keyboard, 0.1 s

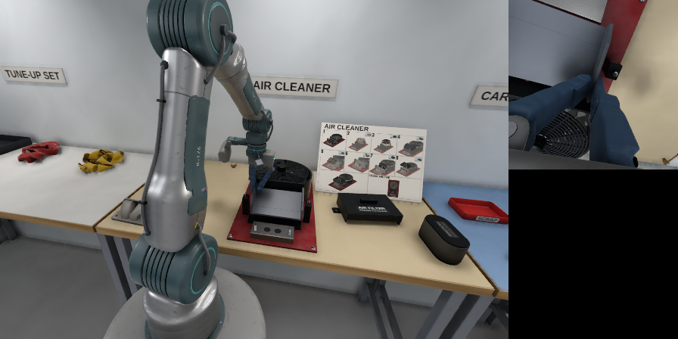R 13 438 721, 0 100 0, -98 0 19, 4. Base. Camera 536, 1 45 89, 100 -2 0

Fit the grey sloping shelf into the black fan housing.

> f4 x3
